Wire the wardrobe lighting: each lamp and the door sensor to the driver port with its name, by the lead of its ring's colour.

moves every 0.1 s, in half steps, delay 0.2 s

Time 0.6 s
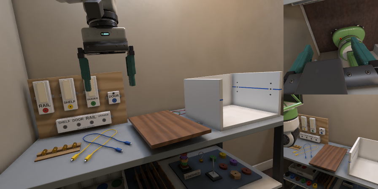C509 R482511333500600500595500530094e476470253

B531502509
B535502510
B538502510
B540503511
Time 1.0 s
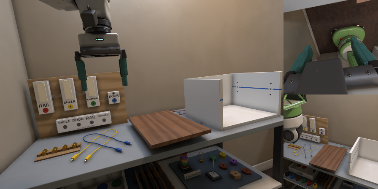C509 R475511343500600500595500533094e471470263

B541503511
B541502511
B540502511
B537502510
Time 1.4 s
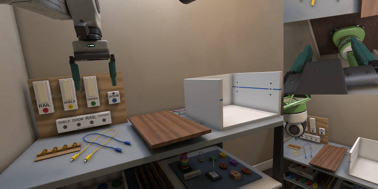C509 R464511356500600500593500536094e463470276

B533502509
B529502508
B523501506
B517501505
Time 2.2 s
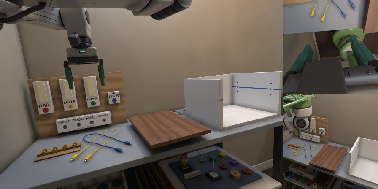C509 R452511371500600500592500539094e454470290

hold
hold
hold
R503504503500502500460e498494499
R506512508502506501460e498486499
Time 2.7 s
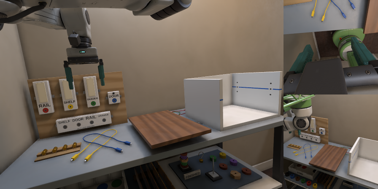C509 R452511370500600500592500539094e454470290

R509522513504518501460e498484501
R514530518504528501500e495496503
R519538524506542502460
R520544526510552503460
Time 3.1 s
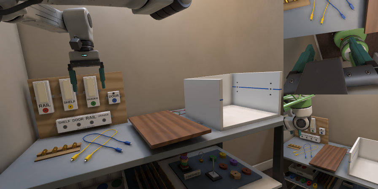C509 R454515373500600502596500528076e453468290

R520544526510556501460
R521540524511558499468
R519538524511560499500
R519536522511560499500
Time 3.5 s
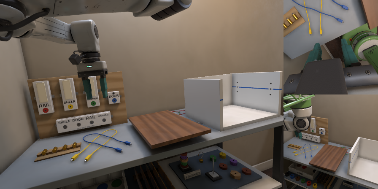C509 R458524378501600508599499489040e454475291

R519534522509560496500
R517534521509560496500e504528507
R518534519510560494500e503528511
R520532518508558494500
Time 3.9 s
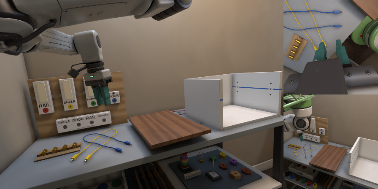C509 R462531382507599513588500452026e455478292

R518532517508558494500
R519532515506560491500
R519532515504560491500
R519532515504560491500
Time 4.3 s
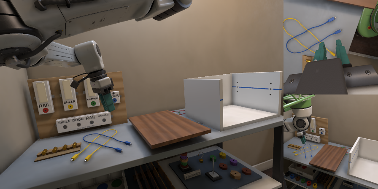C509 R466538386518597513560500420026e454483295

R519534515504560491500
R519534513503560490500
R519536513503560490500
R519538515501558490500
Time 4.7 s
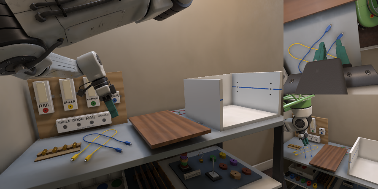C509 R469545389529596506520500402026e450485302

R517540515499558489500
R517542513498558491500
R517546513498556491500
R515550512498548493500
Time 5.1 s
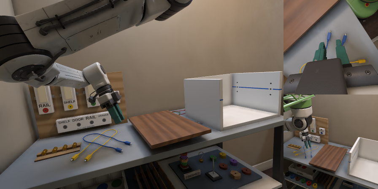C509 R474555393536593489472500404026e444488318

R512546509497536495500
R507538506499524498500
R503526505501512498500
R501516502500504500500
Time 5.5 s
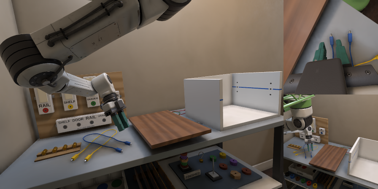C509 R476563395536591478448500415026e442491327

hold
R500502500500500500500
hold
hold
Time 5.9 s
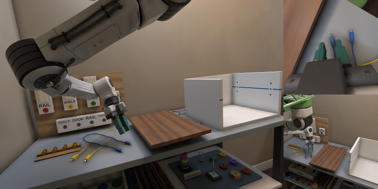C509 R476567395535591477444500417026e443493330

hold
R501508498
R501520496
R501534496498502499500
R501540496
R502540499
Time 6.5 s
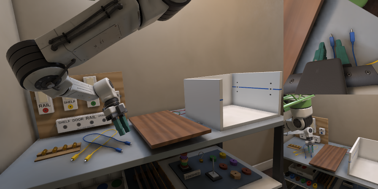C509 R476570395535591476444500417026e444495330

R503532497
R502522499
R502514501e501502502
Re499498504
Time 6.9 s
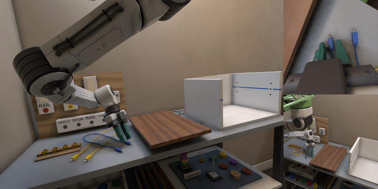C509 R477577394535590475444500417026e445498331

hold
hold
R501500498
R503500497501500498474
hold
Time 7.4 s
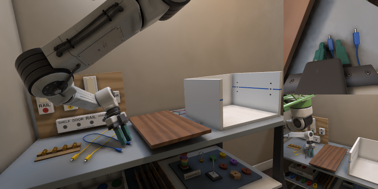C509 R477579394535590476444500417026e445498331

hold
hold
hold
hold
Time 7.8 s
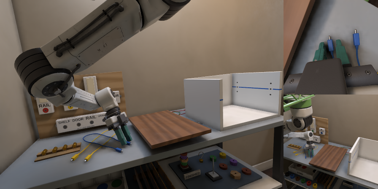C509 R477579394536590476444500417025e445498331

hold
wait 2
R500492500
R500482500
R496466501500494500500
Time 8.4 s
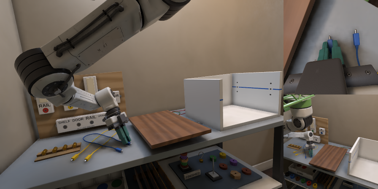C509 R477579394536590476444500417011e445498331

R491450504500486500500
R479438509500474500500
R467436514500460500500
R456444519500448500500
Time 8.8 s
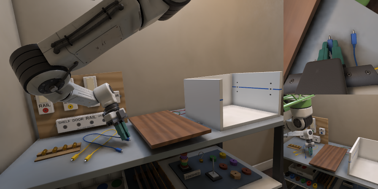C509 R476570394537590478450500414012e444494327

R449456522500442500500
R444470523500440500500e509494467
R444480523500438500500e510498472
R444486523500438500500
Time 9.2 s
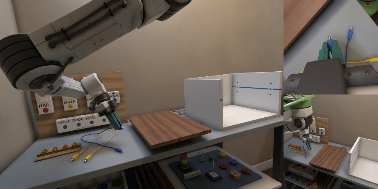C509 R466560399543590494485500401011e445492320

R444488523500438500500
R444490523499438502500
R444494523499438502500
R444496523501438502500e513508483
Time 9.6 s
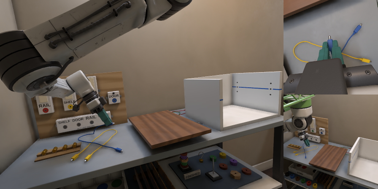C509 R454557403541590513530500405011e448494315

R442496522502438501500e510506484
R443496520500438500500
R441496520500438500500
R441496521499438502500
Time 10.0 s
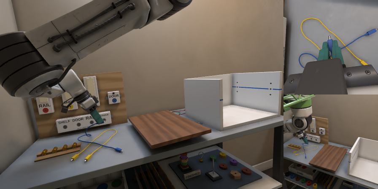C509 R442556408531590530569500428011e450496312

R439498521499438502500
R437500520500438500500
R436500522500438500500e495502511
R433502526500438500500e489498520
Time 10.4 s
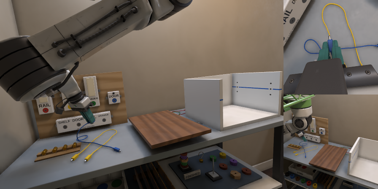C509 R431555412517591539592500460011e451497312

R428504529499440502500
R432508532499446502500
R439512534500454500500
R454516531500468500500
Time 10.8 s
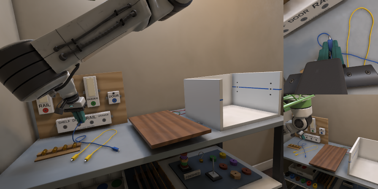C509 R417556417499591542600500504011e450497316

R468516529499480502500
R482514520
R493508513
R499504504500500500500
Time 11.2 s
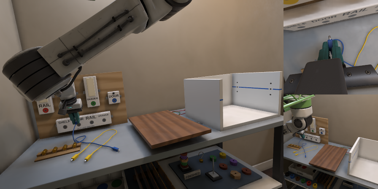C509 R406559424487591540596500529011e447499326

hold
hold
hold
R497508510
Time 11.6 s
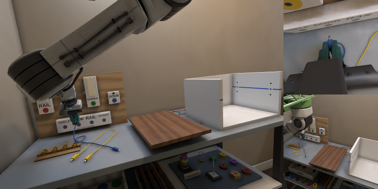C509 R406560425487591540595500530011e447499327

R495518519
R493526525
R491526525502500501500
R492518523
